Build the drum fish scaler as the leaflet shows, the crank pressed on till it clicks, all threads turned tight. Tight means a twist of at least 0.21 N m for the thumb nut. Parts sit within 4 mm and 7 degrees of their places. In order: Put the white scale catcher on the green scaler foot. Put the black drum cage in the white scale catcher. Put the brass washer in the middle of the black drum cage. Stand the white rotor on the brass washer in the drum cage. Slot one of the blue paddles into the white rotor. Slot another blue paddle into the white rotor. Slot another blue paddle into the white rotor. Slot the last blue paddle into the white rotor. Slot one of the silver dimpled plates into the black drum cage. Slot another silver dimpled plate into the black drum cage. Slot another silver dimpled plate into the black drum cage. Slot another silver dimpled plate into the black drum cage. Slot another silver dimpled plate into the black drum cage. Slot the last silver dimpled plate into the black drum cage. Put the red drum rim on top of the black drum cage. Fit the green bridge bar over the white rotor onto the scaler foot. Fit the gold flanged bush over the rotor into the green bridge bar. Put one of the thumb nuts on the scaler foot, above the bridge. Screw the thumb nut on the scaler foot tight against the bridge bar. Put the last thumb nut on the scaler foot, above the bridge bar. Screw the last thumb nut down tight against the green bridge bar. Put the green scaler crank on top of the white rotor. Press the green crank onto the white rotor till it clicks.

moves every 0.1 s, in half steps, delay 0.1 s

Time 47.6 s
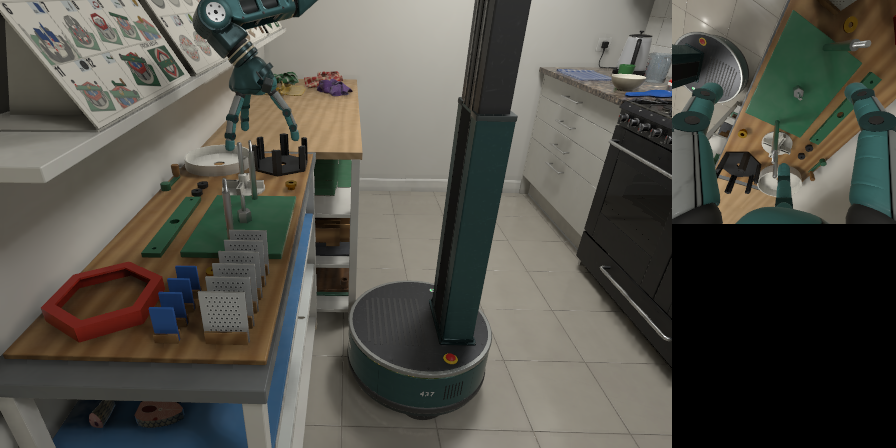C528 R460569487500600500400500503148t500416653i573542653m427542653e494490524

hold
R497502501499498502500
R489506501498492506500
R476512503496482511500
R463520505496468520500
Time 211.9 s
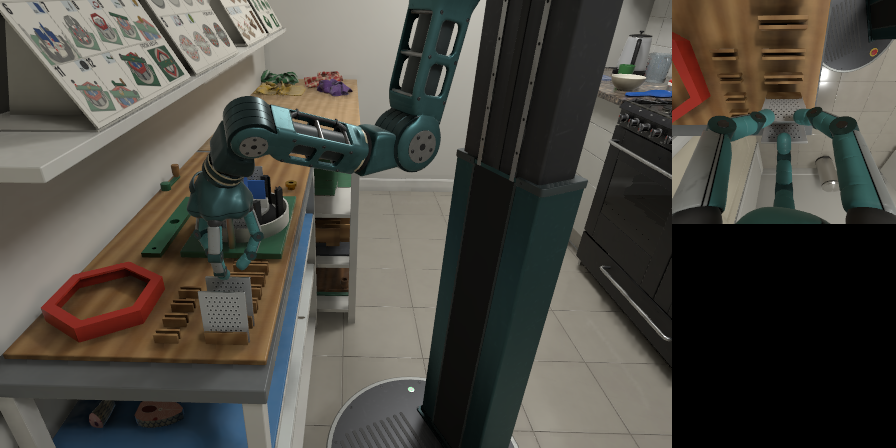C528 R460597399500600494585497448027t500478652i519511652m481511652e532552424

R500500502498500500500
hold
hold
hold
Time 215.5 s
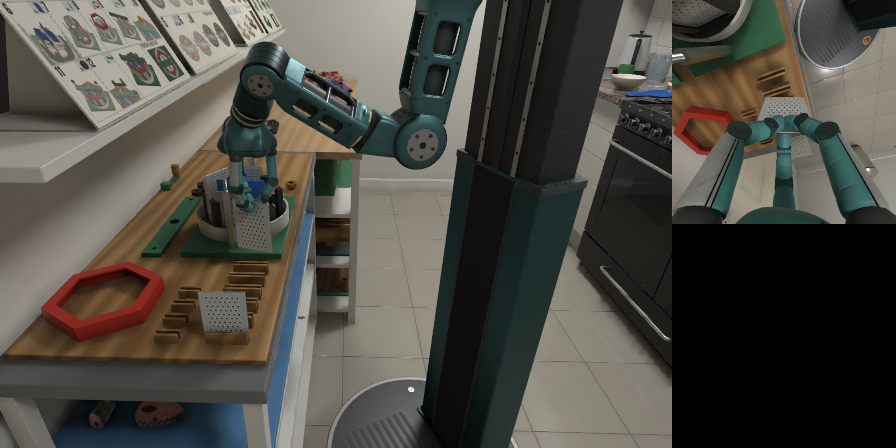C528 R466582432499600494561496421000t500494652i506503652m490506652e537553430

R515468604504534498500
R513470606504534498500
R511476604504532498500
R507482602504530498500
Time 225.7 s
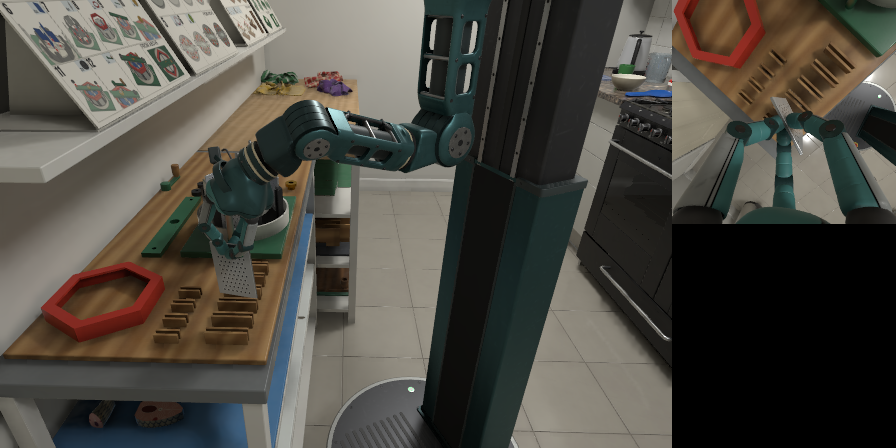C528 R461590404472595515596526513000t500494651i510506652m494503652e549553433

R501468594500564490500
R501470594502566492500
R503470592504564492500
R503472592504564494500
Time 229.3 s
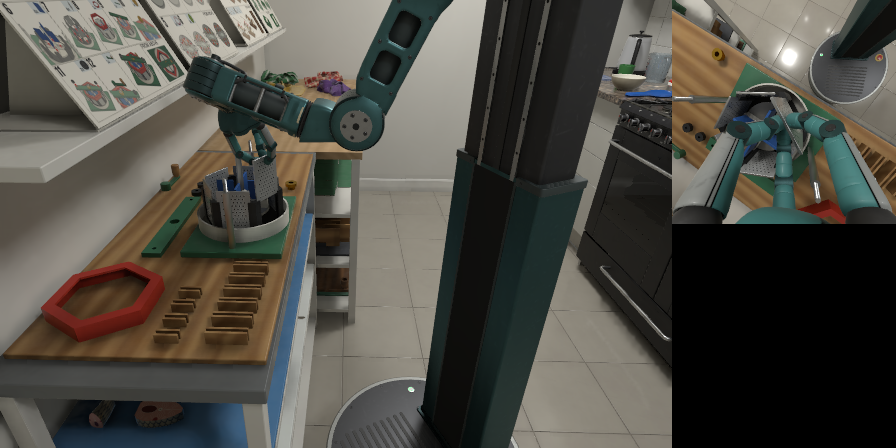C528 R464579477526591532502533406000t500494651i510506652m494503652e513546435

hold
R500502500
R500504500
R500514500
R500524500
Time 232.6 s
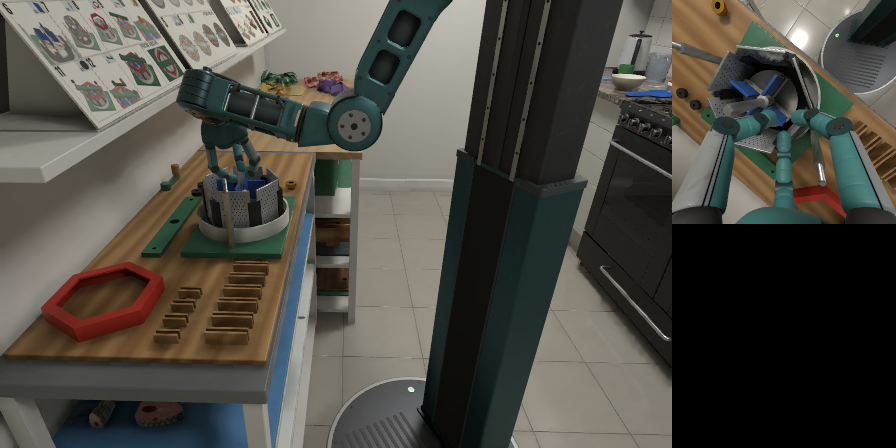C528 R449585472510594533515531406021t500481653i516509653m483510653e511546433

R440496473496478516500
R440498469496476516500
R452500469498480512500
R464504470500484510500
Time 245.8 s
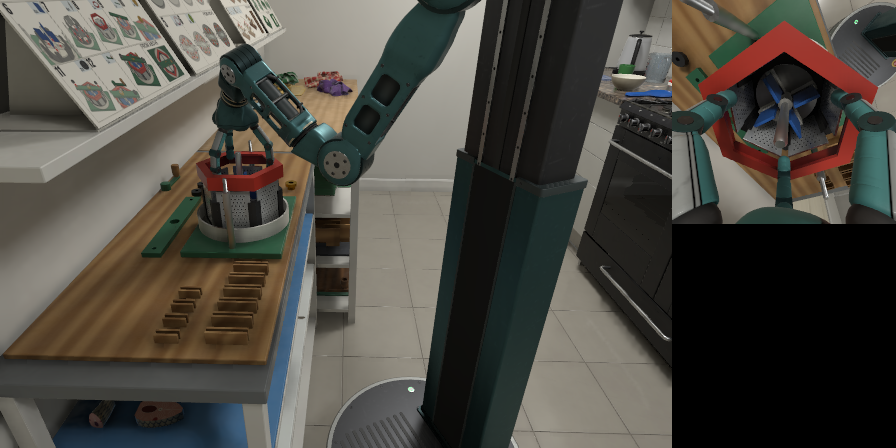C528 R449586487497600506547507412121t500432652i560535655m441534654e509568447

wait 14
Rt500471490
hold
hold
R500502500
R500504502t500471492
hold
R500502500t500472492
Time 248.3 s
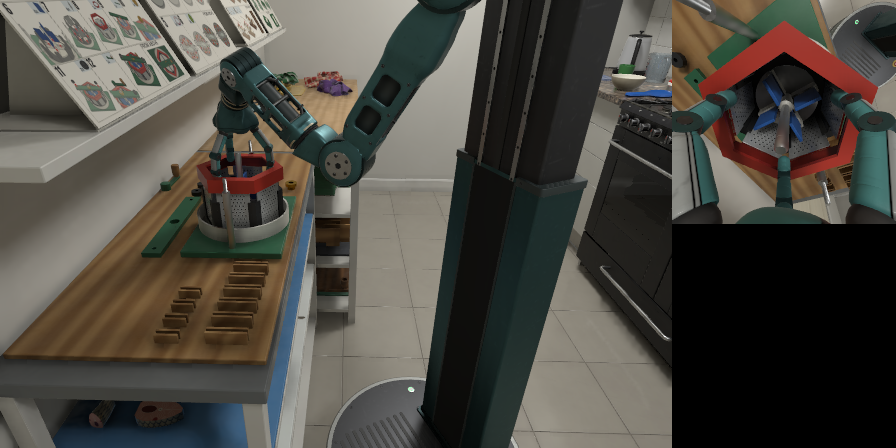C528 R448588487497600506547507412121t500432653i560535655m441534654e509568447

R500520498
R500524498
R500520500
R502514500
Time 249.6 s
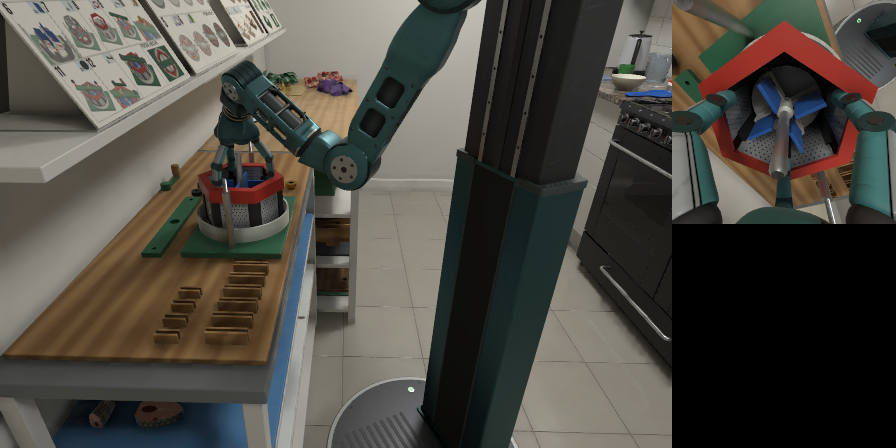C528 R448594487496600506547507412121t500432653i560535655m440534654e512569446

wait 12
Rt500475493
hold
hold
hold
hold
Rt500496499i515509494m486508494
R500502500500498500500t500501499i500500497m500500497
Rt500502500i496498498m503498498
Rt500504500i500500498m502499499
Rt500502501m501500500
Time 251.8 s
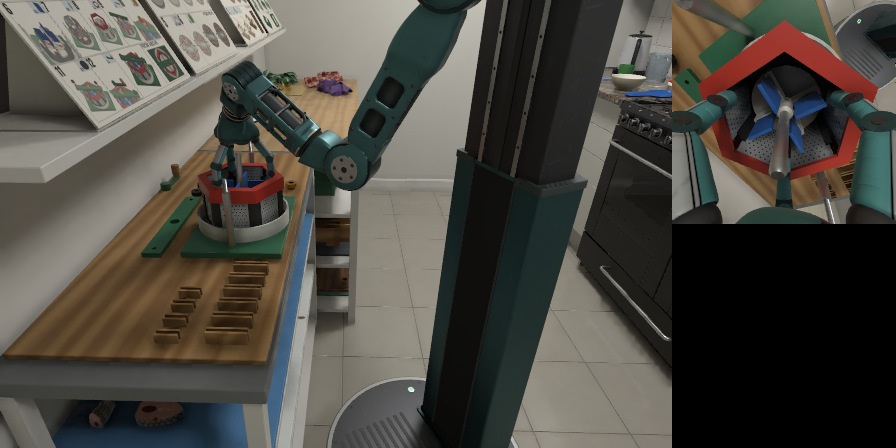C528 R448594487497600506548507413116t500433652i557533653m443533652e512569446

Rt500512501i485491501m516491501
Rt500523499i469482498m531482497
Rt500528497i464479494m536479493
Rt500491499i508505499m489507499
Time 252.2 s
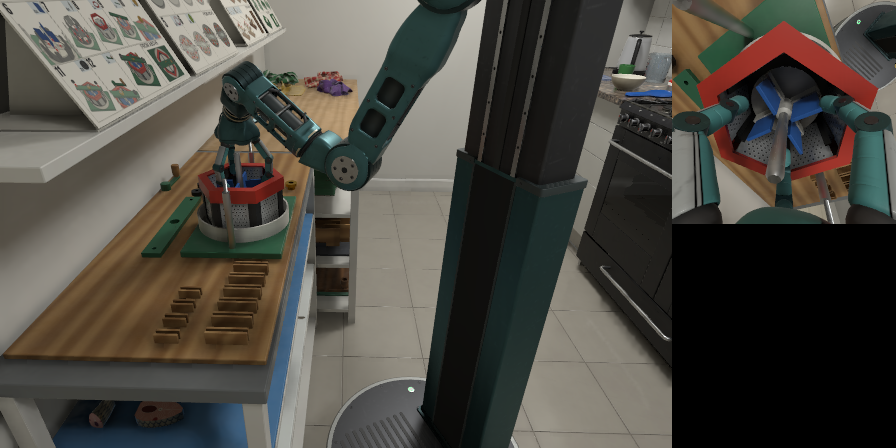C528 R449594487497600506548506413079t500451653i545526653m463521652e512570446

Ri514508499m476514502
Ri518510499
Ri510506499
Ri501501500
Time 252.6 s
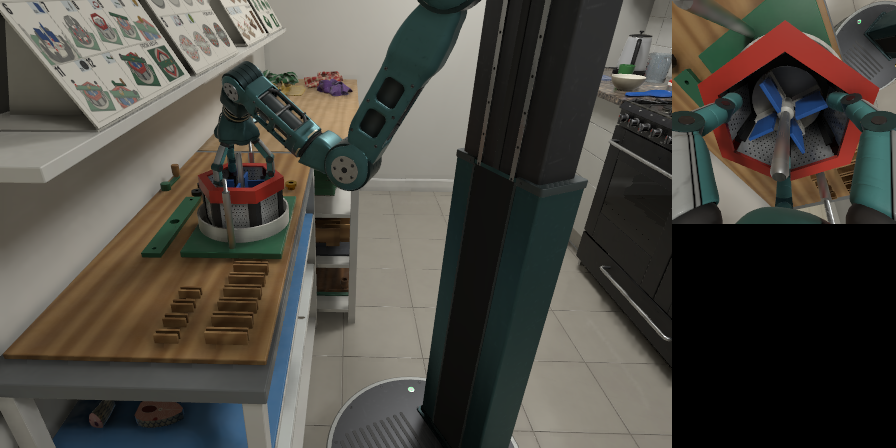C528 R448594487497600506548507413109t500437652i557533652m447530653e512570446

Ri497498501
R504498500
R504500500
R502500502500502500500
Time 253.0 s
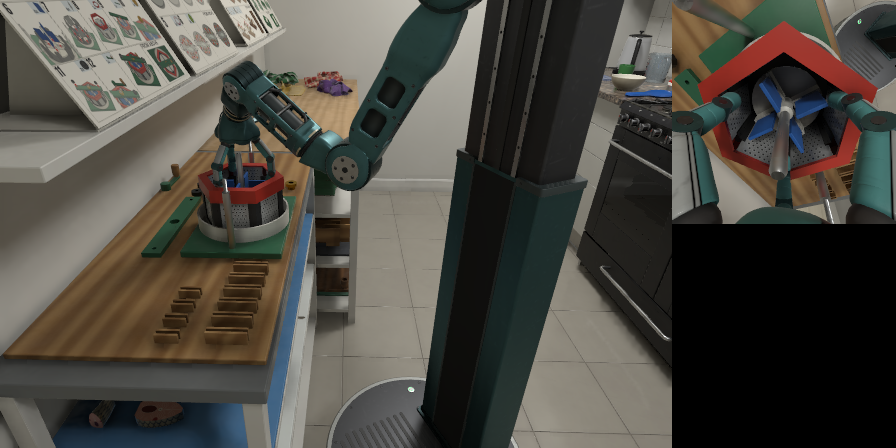C528 R449594487496600506548507413110t500437652i556532653m446531653e512570446

hold
R500500500500500500500
R500500498
hold
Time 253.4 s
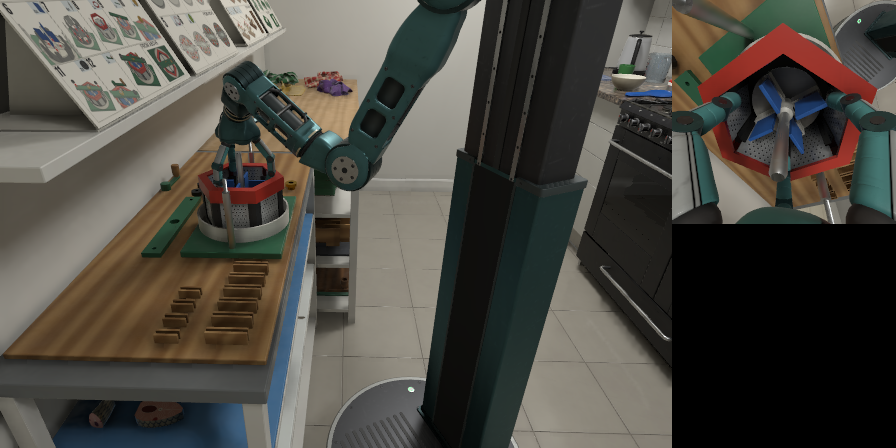C528 R449594487496600506548507412110t500436652i555532653m446531653e512570446

R500488498t500505500i496498500m505497500
R500470500t500511500i491495500m509495500
R508460498t500511500i490494500m510494500
R524466490502504500500t500508500i490494500m509495500
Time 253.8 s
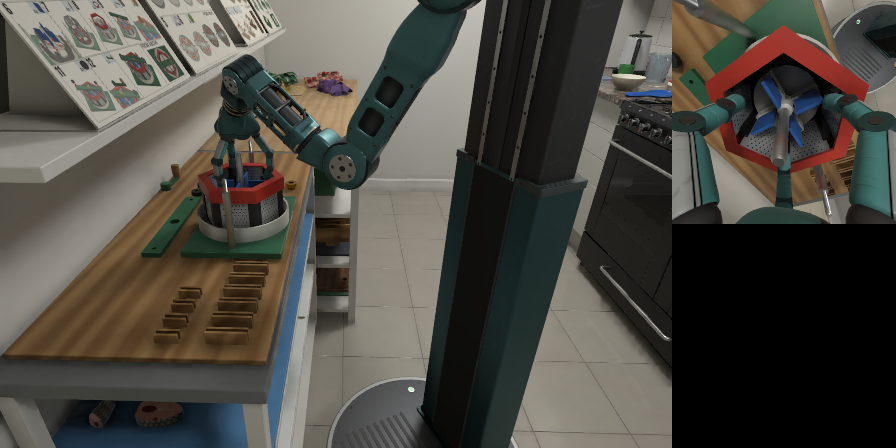C528 R449590487496600506548507412097t500444652i550529653m451528653e511569446

R538476484502506500500t500505500i496498500m504498500
R548484477502506500500t500504500i496498500m504498500
R558486471504510500500t500501500i496498499m504498499
R568484465508514500500t500510499i485491497m515491497
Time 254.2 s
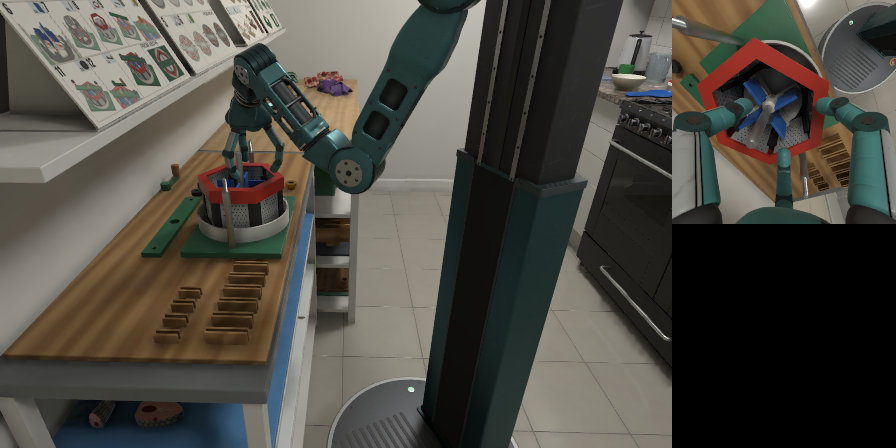C528 R458585483496600508544509411082t500451652i543525653m458524653e514571444

R573484459510518500500t500503500i497498500m503498500
R573482457512520500500t500500501i502501501m497502501
R565484461510520500500
R550488469508516498500t500498500
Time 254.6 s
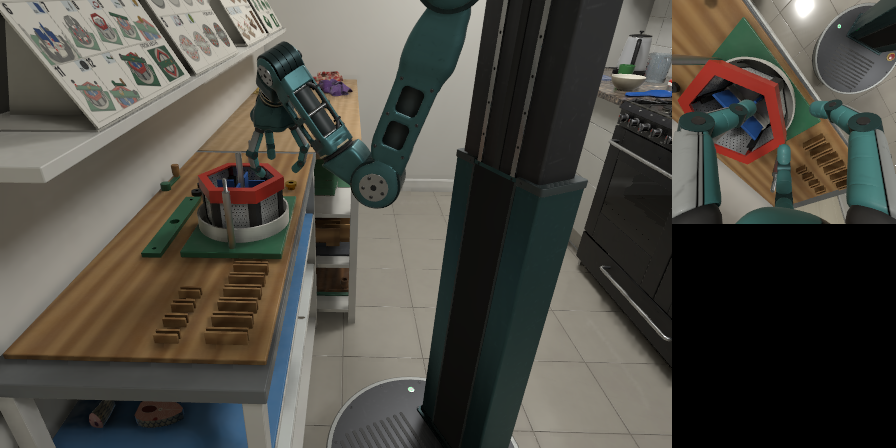C528 R475581474496598517530518406075t500453653i539523653m461523652e526575436

R530494482504510498500i502501500
R512498492502504498500
hold
hold
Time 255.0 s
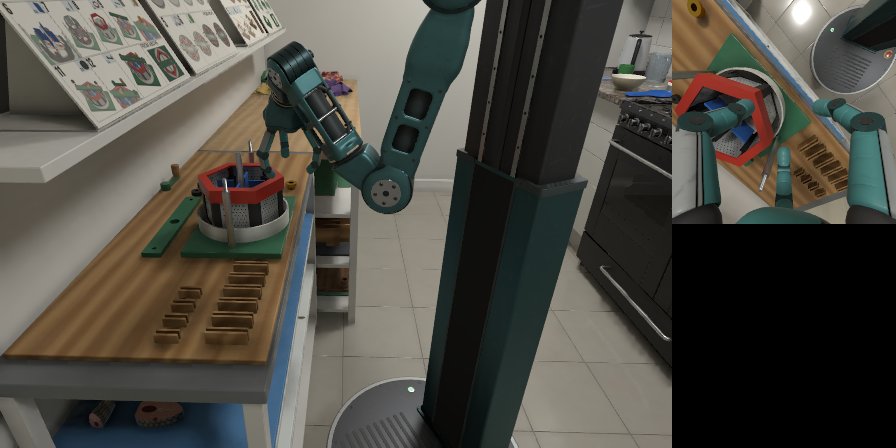C528 R479580472498598520526520405078t500453652i541524653m459524653e528576435

hold
hold
R498500500
R496502500
hold
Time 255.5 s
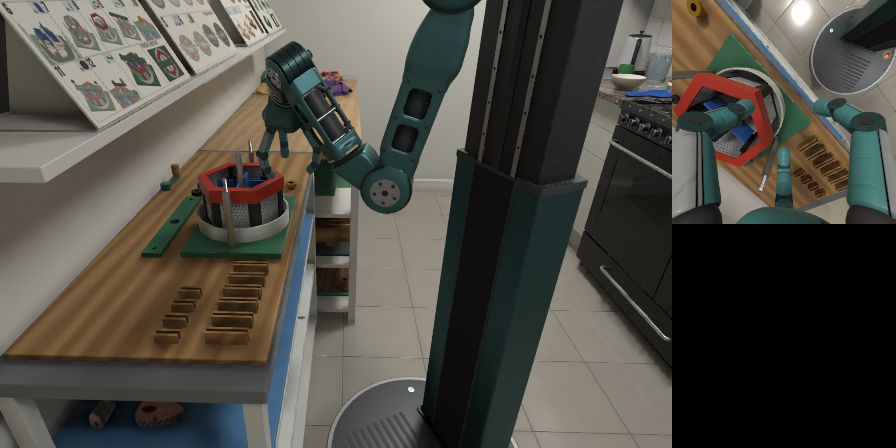C528 R479580472498598520526519405078t500453652i541524653m459524653e527576435

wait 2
B500500501
B500500507
B500500515
B500500525
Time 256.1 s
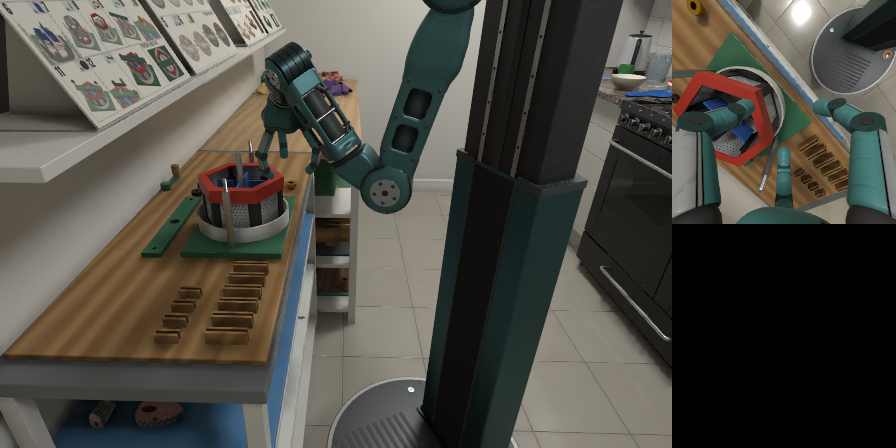C528 R478580471498598520527519406078t500453652i541524653m459524653e527576434

R500500498 B500500534
B500500542
B500500549
B500500556
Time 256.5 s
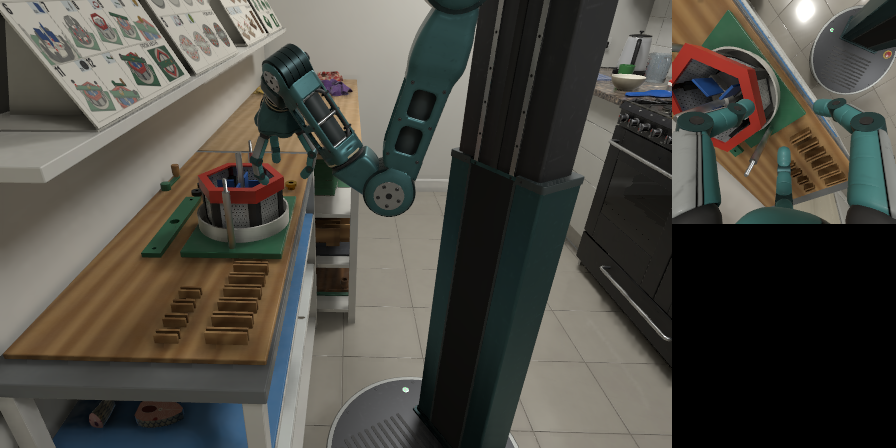C528 R475580463496598519535519408078t500453652i541524653m459524653e528576431

B500500562
B500500568
R500500498 B500500572
B500500576
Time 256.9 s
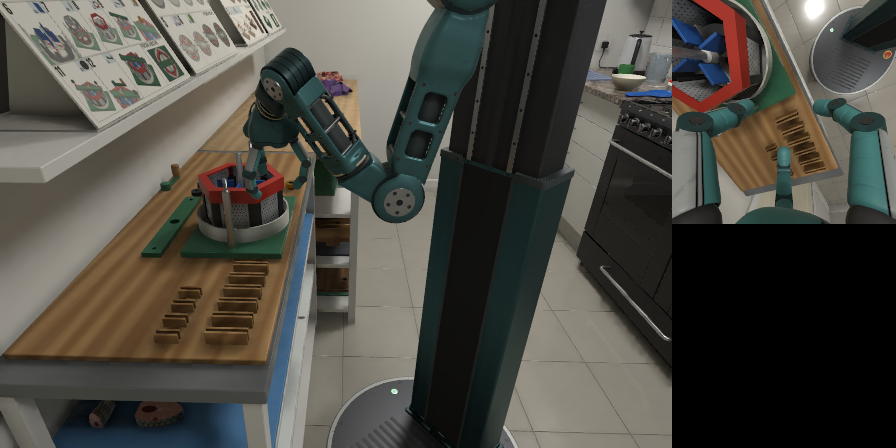C528 R473580446493598518551519417078t500453652i541524653m459524653e530576425

B500500579
B500500581
B500500583
B500500583
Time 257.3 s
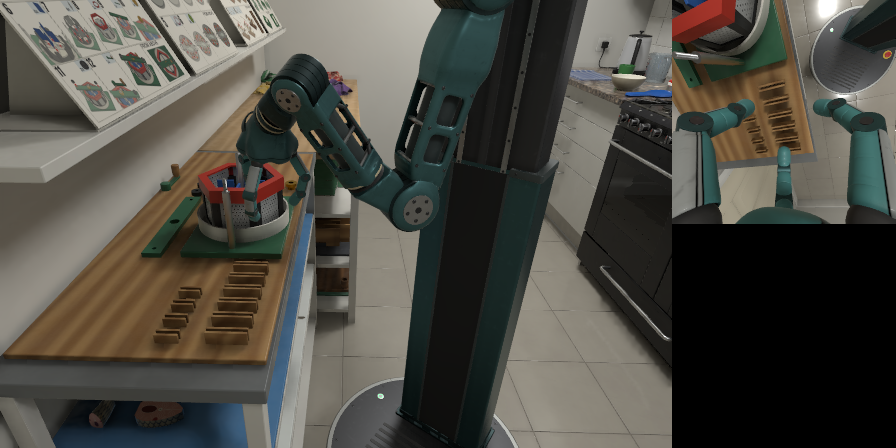C528 R474580424489598516570519431078t500453652i541524653m459524653e534576417

B500500582
B500500581
B500500578
B500500575
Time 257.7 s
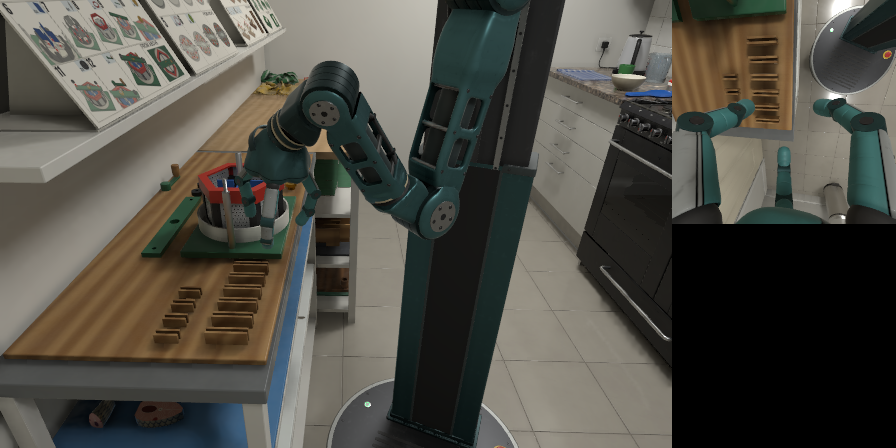C528 R480580402485598513584519450078t500453652i541524653m459524653e541576410

B500500570
B500500564
B500500558
B500500552
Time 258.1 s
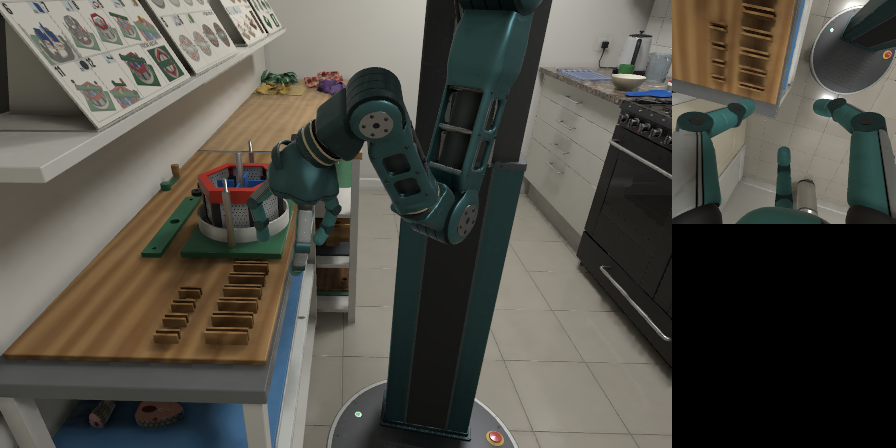C528 R491580384482598509594520471078t500453652i541524653m459524653e549576405

B500500544
B500500536
R498500501 B500500528
B500500520
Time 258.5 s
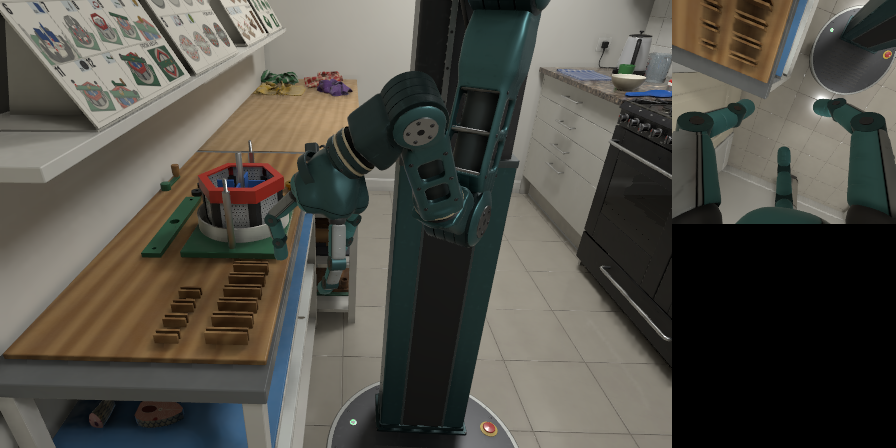C528 R498580376481598507596520482078t500453652i541524653m459524653e552576404

B500500511
hold
hold
hold
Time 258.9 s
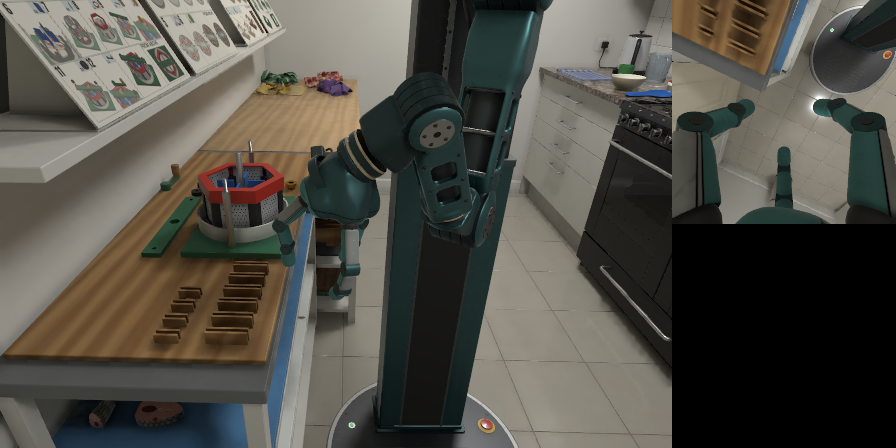C528 R500580373481598506597520486078t500453652i541524653m459524653e553576404

B498500500
B491500500
B481500500
B470500499
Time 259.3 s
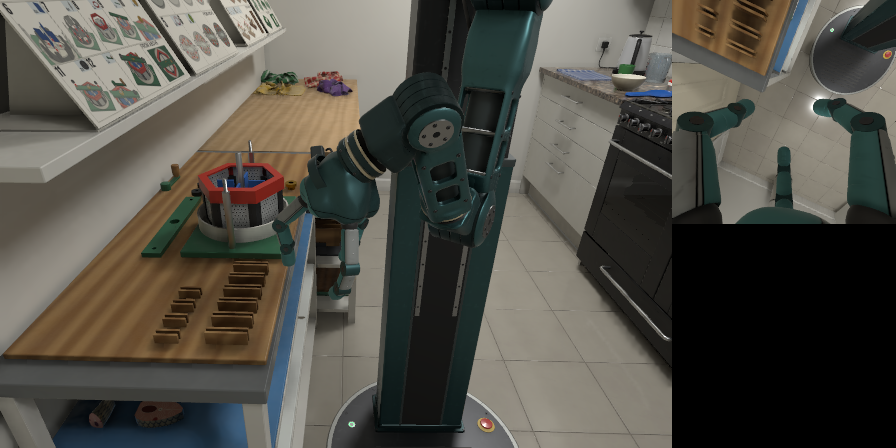C528 R500580374481598507597520486078t500453652i541524653m459524653e553576405

B460500499
B452500499
B444500499
B439500498
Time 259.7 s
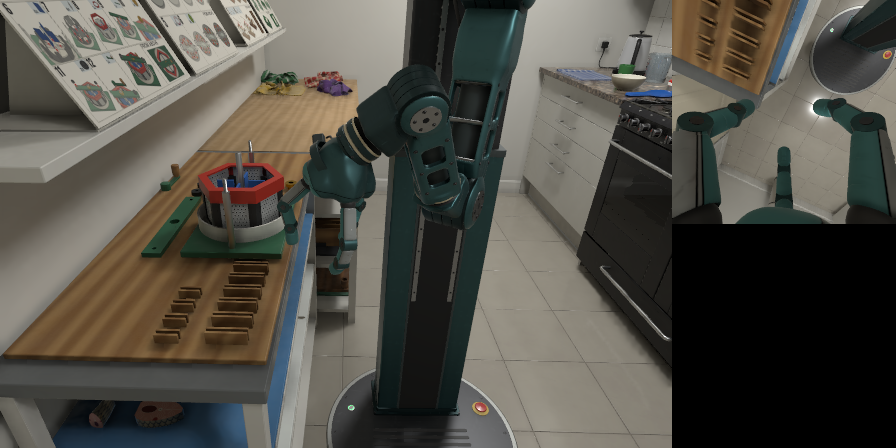C528 R500580394481598506597519486078t500453652i541524653m459524653e553576427

B435500498
B433500498
B432500498
B433500498
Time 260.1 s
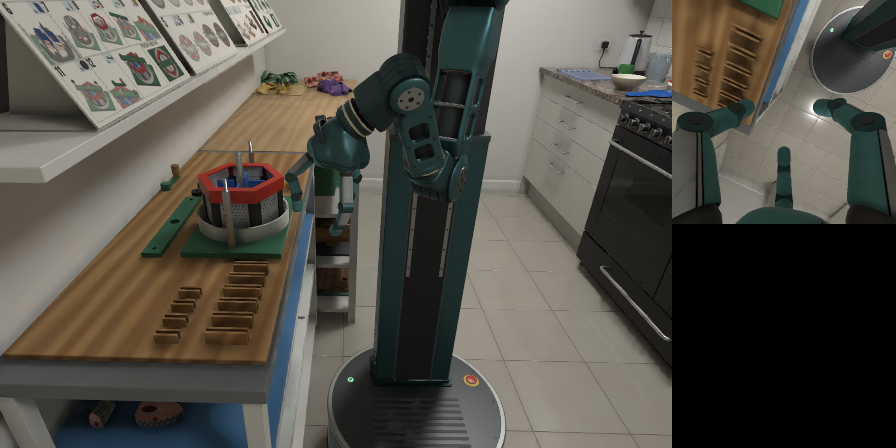C528 R500580419481598507597519485078t500453652i541524653m459524653e553576449

B437500499
B442500499
B449500499
B456500499
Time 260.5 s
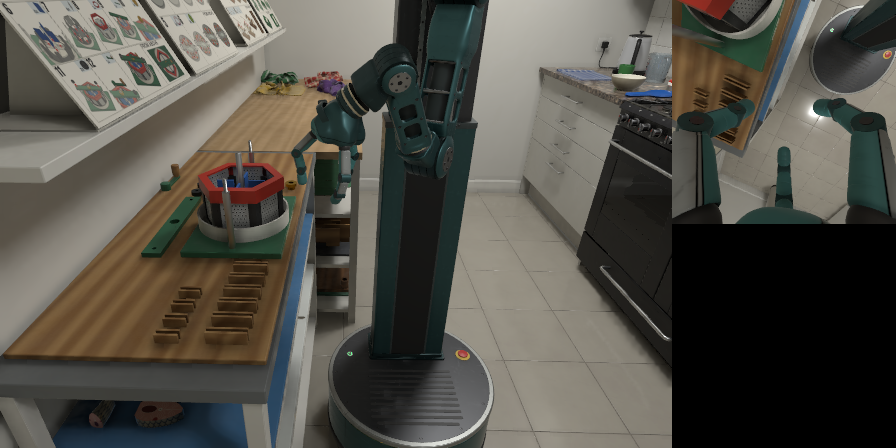C528 R500580447481598506597519485078t500453652i541524653m459524653e553576476

B466500499
B476500499
B487500500
B496500498
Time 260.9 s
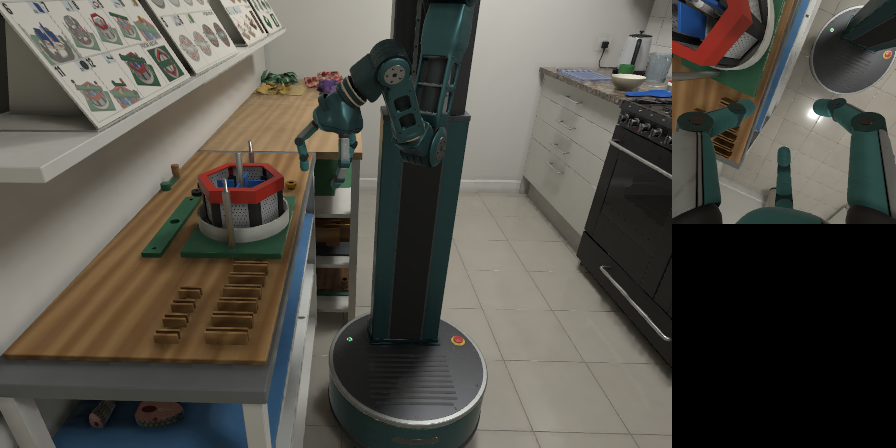C528 R500580463481598506597519484078t500453652i541524653m459524653e554576492

B500500493
B500500485
B500500475
B500500466
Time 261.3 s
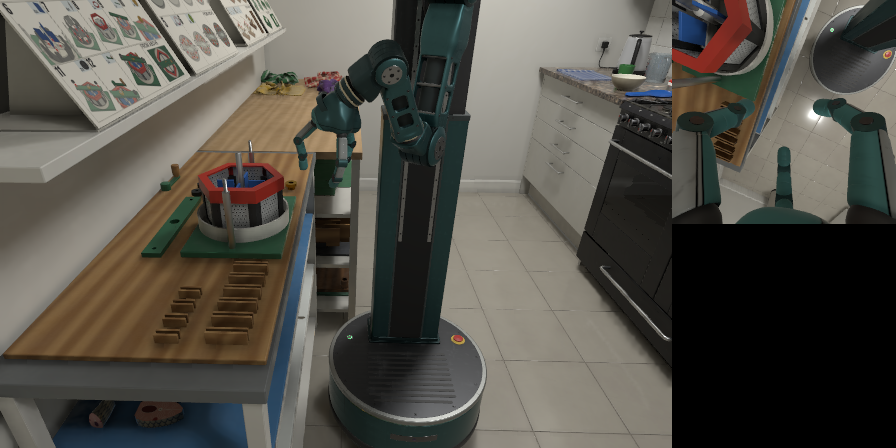C528 R498580464481598507597520483078t500453652i541524653m459524653e553576493

B500500458
R498500501 B500500451
B500500444
B500500437
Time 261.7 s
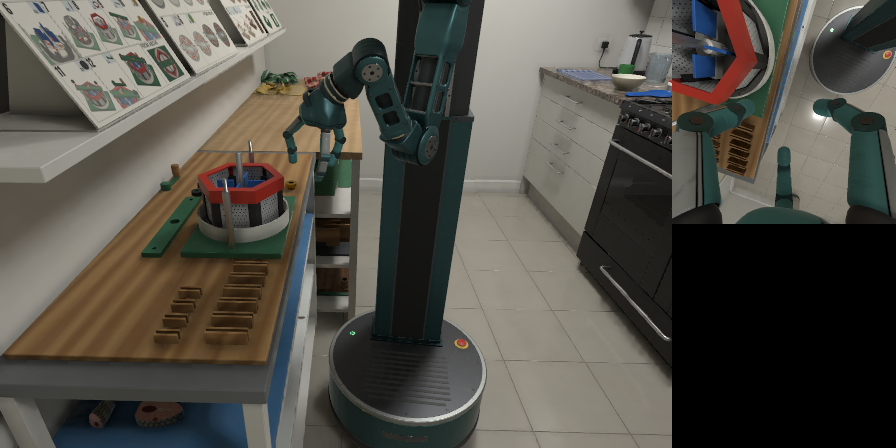C528 R490580475483598509593519469078t500453652i541524653m459524653e547576496

B500500432
B500500427
B500500424
B500500420
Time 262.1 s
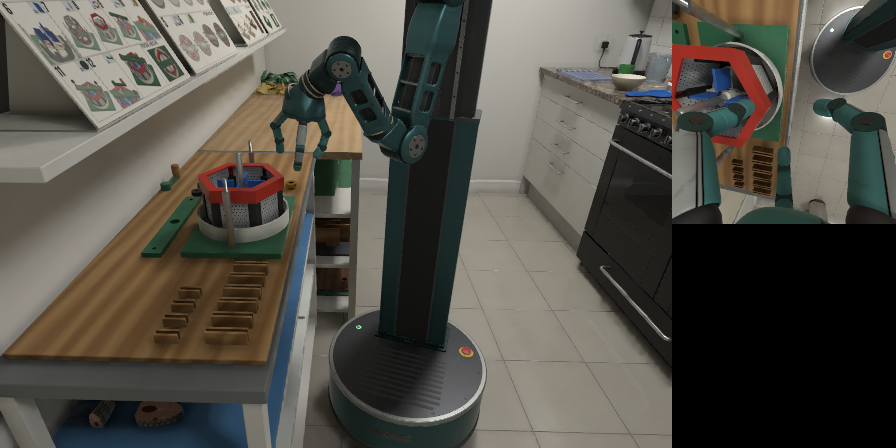C528 R482580489485598512586519453078t500453652i541524653m459524653e542576499

R500500500 B500500418
B500500417
B500500418
B500500418
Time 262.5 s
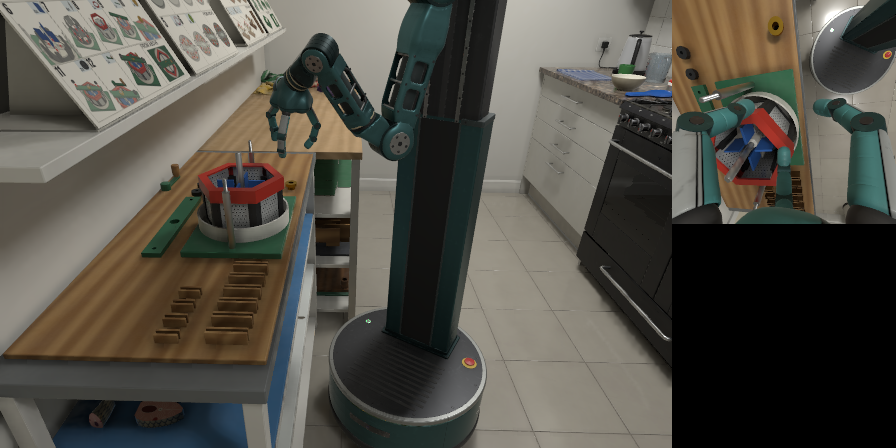C528 R475580510488598516572519433078t500453652i541524653m459524653e536576505

B500500420
B500500423
B500500427
B500500432
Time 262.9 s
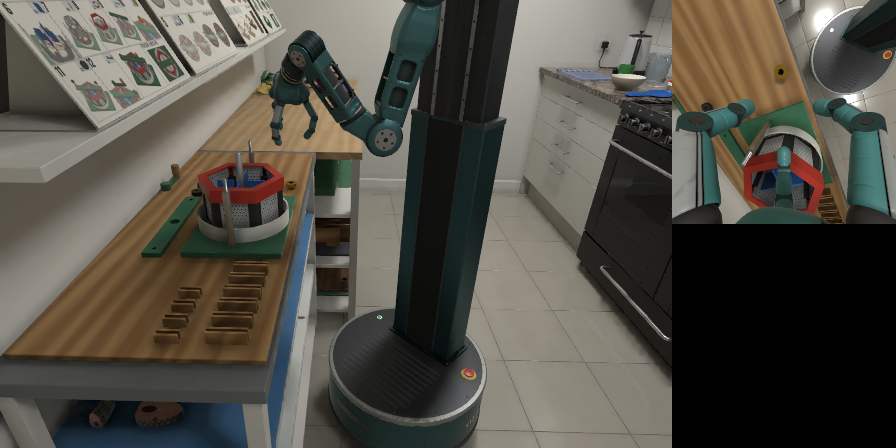C528 R473580533492598518554519418078t500453652i541524653m459524653e531576513

B500500437
B500500443
B500500450
B500500458
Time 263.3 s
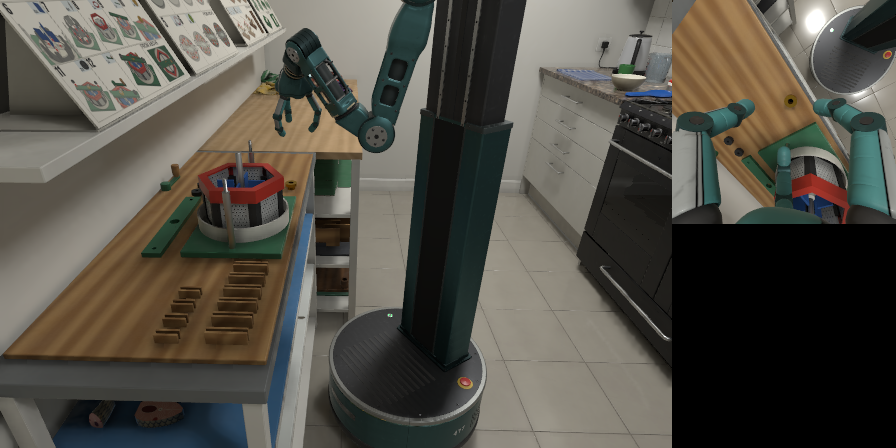C528 R475580550496598519537519409078t500453652i541524653m459524653e529576520

R500500498 B500500466
B500500474
B500500483
R500500498 B500500492
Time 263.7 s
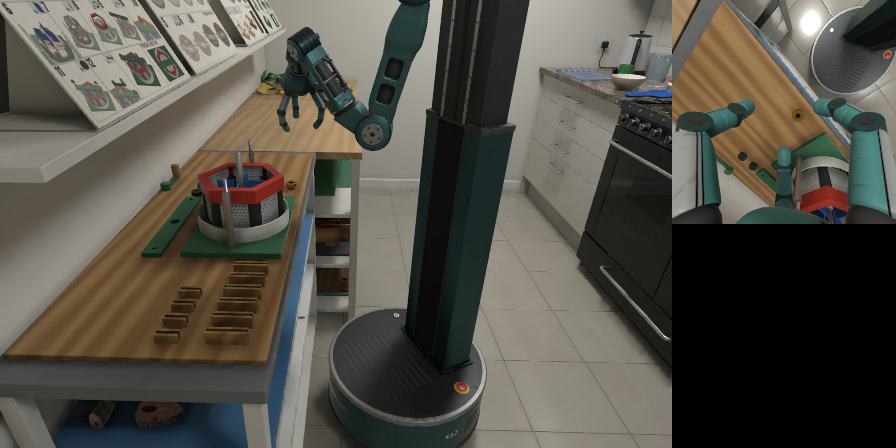C528 R478580560498598520527519406078t500453652i541524653m459524653e528576523

hold
hold
R482508488498494500500 B500500500
R462516478498486498500
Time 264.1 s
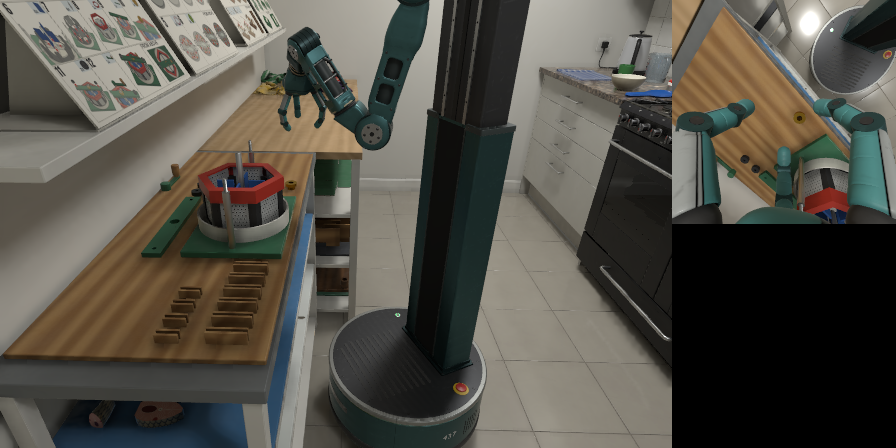C528 R479580561498598520526519405078t500453652i541524653m459524653e528576524

R442526467496480498500
R427534457496476498500
R419538449494472498500
R415538447494468500500
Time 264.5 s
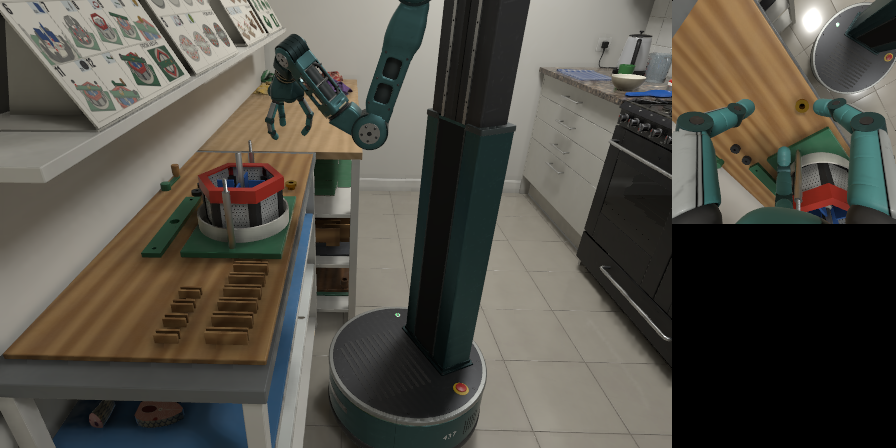C528 R467586554498599517539517409078t500453652i541524653m459524653e525575523

R413538445494468500500
R413540443494468500500
R413540443494468500500
R413540441496468502500
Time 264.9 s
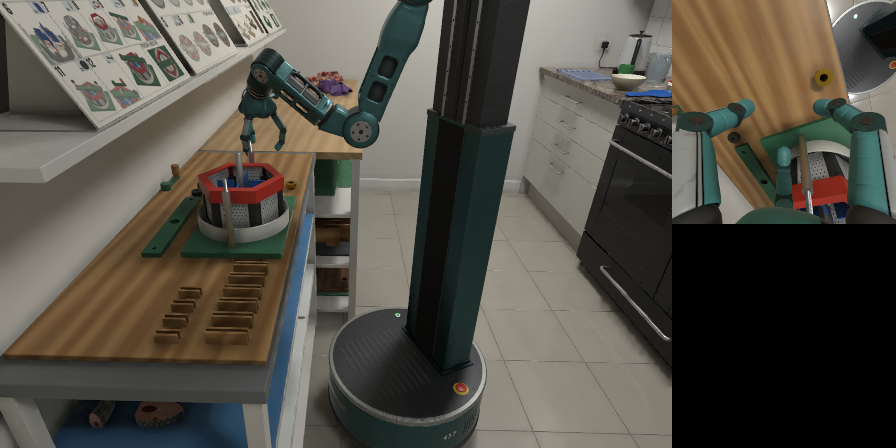C528 R449594542496599512559512420078t500453652i541524653m459524653e518573520

R415540439496468502500
R419540437496466502500
R423538435496466502500
R429536433496466502500
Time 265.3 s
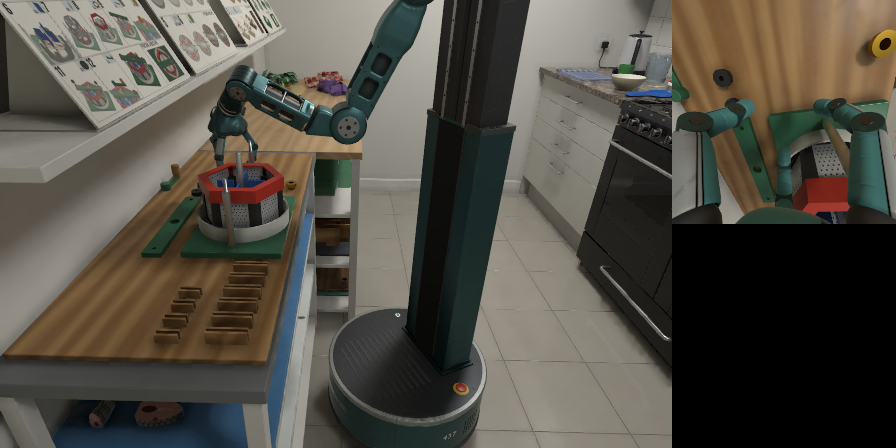C528 R431603529494599508577510437078t500453652i541524653m459524653e510569517

R437536429496464502500
R445534425498464502500
R453532419498462502500
R459532413498458502500
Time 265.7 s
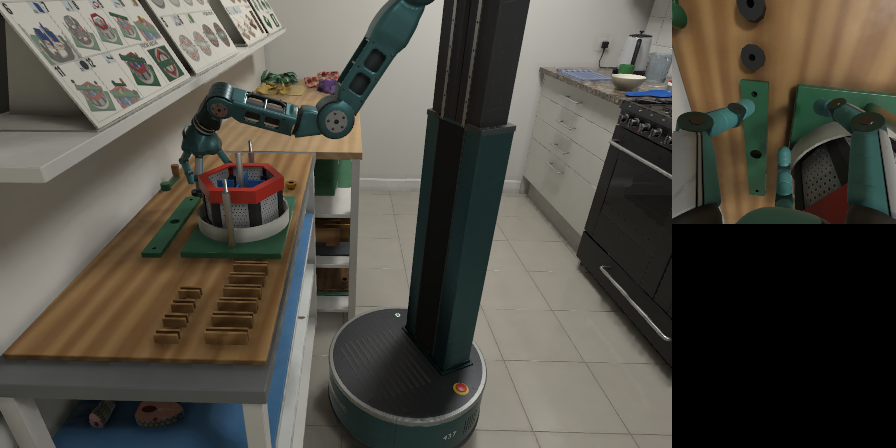C528 R417611513493600505590508458078t500453652i541524653m459524653e502565513

R465528412498458500500
R469522416498462498500
R475516432498470496500
R483510452498476498500
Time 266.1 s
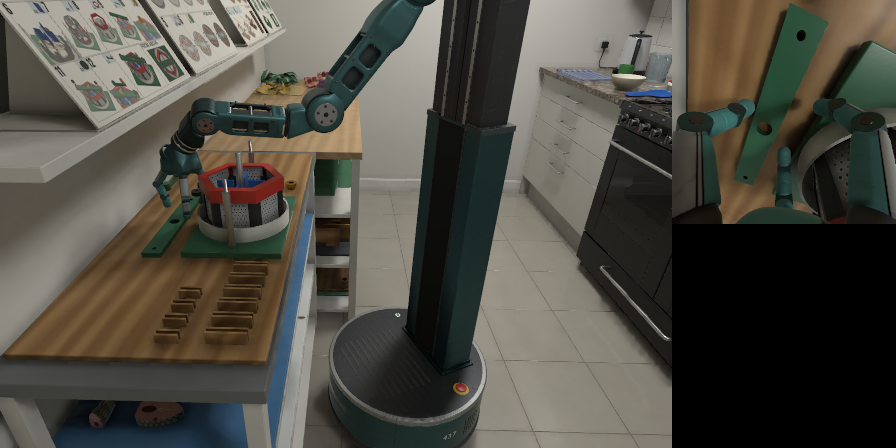C528 R409618493494600501599506489078t500453652i541524653m459524653e493557506

R492504474498486500500
hold
hold
hold
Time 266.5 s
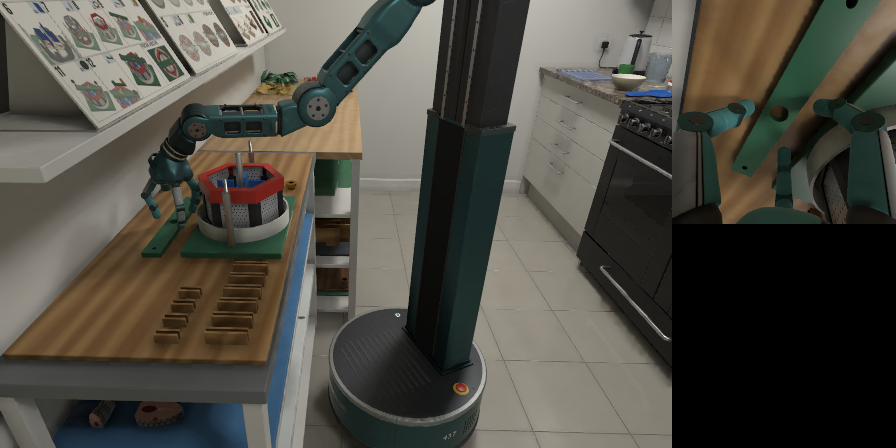C528 R407619488495600500600505498078t500453652i541524653m459524653e491556505

R498510502500502496500
R498518504500502494500
R498520502500500494500
R498518502500500494500
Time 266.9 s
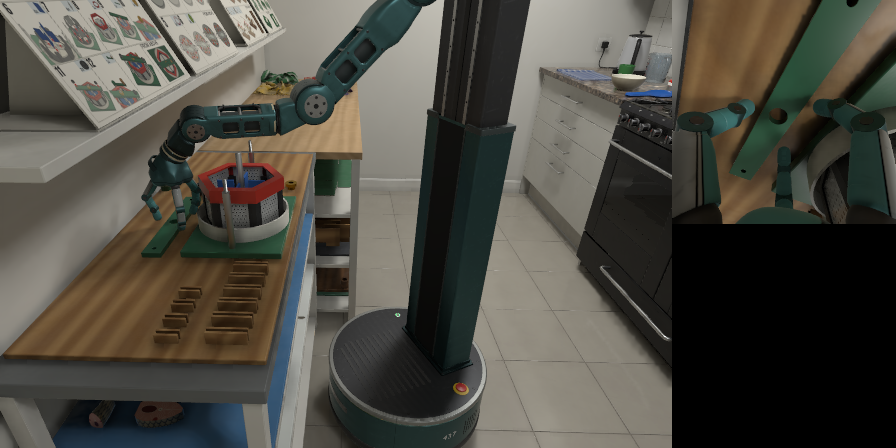C528 R407621488497600500600503497078t500453652i541524653m459524653e489554505

R500510500
R500502500
hold
hold
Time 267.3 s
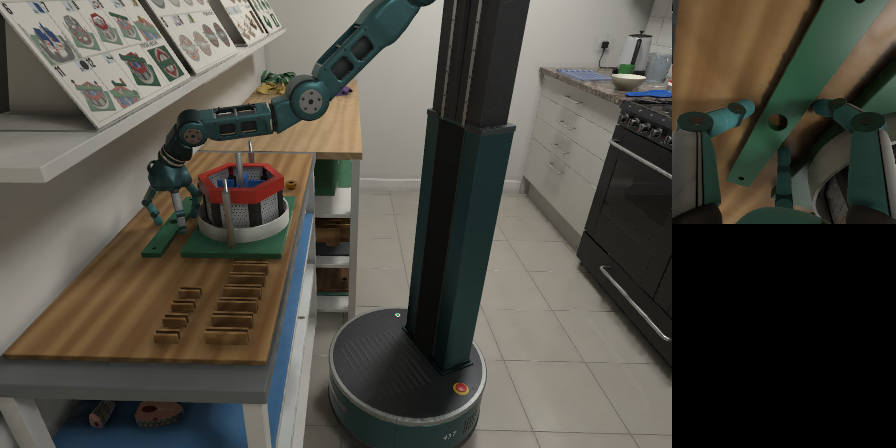C528 R407623488500600500600500497078t500453652i541524653m459524653e487552504

Rt500509501i493496500m507496500
hold
Rt500509500i493496500
Rt500510500i493496500m506496500
Rt500510500i494496500m506496500
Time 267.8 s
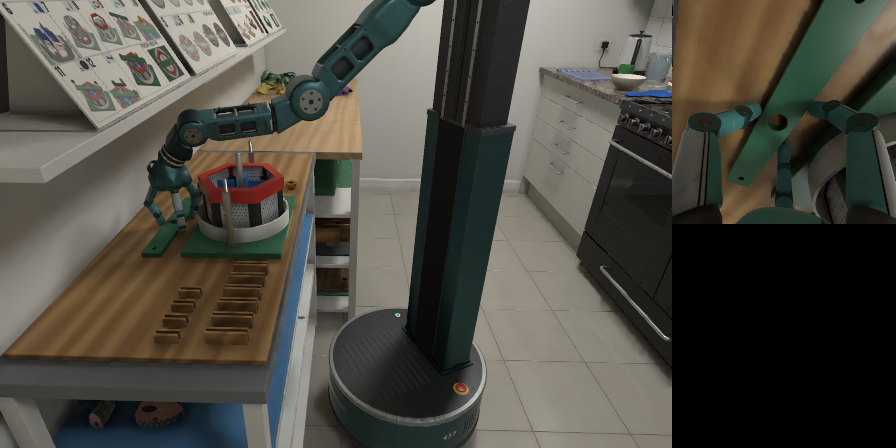C528 R407623488500600500600500497062t500462653i534520653m465520653e487552504

Rt500510500i494497500m506496500
Rt500512497i492496498m507496499
Rt500515495i491495497m508495498
Ri491495498m509495498
Rt500516495i491495498
Rt500516495
hold
R502498500
R502486506500504504500
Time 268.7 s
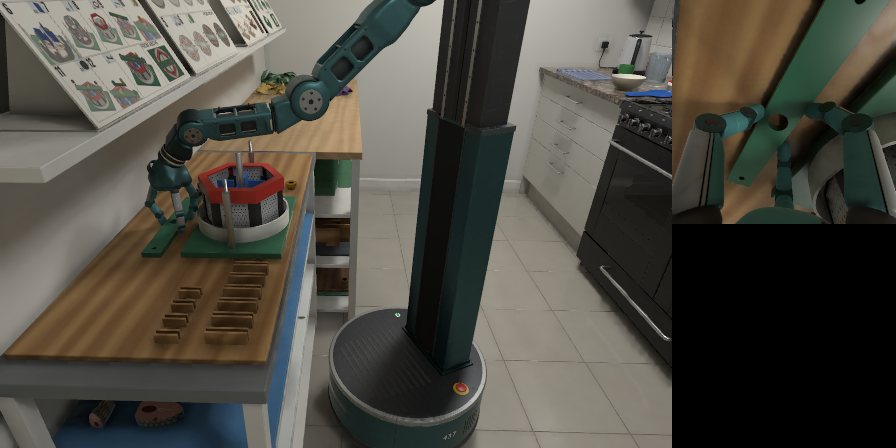C528 R407623488500600500600500497056t500465654i532518653m468519653e487552504

R500470512498510510500
R498460520498518518500
R504458528498522522500
R510462534496522524500
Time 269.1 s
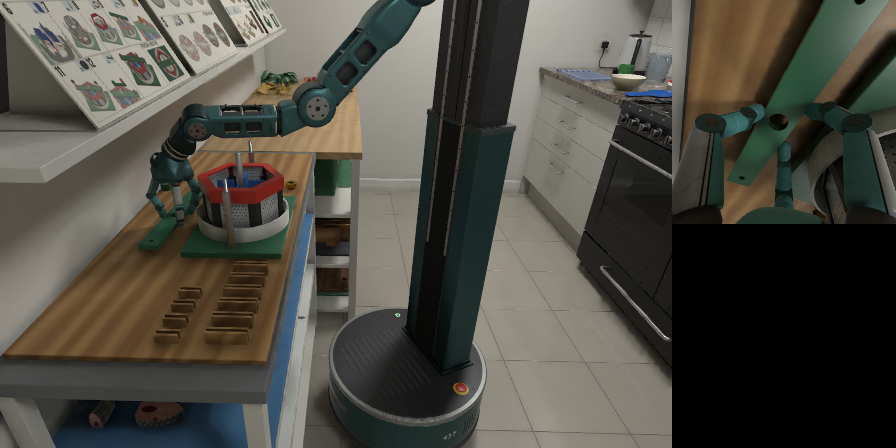C528 R407619491493600499599507489056t500465654i532518653m467519653e492557506

R514466534494522524500
R518470530496518522500
R520474524496514518500
R514484514
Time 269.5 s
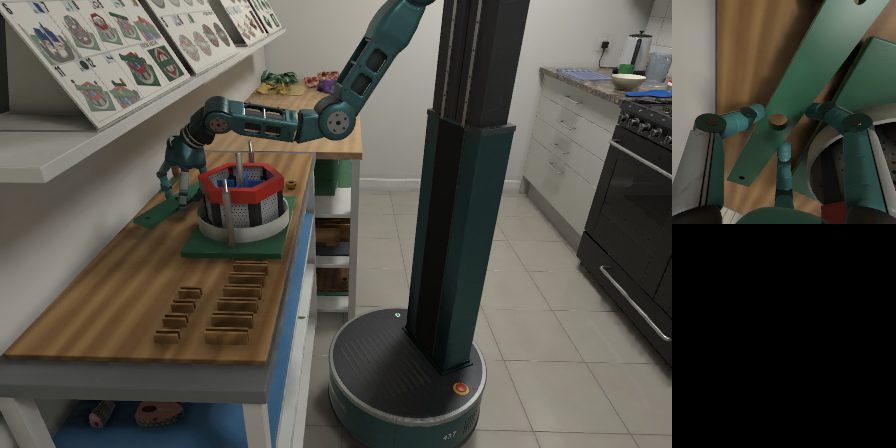C528 R409611498476597499594523474056t500465654i532518653m467519653e504566510

R504494506500502502500
hold
hold
hold
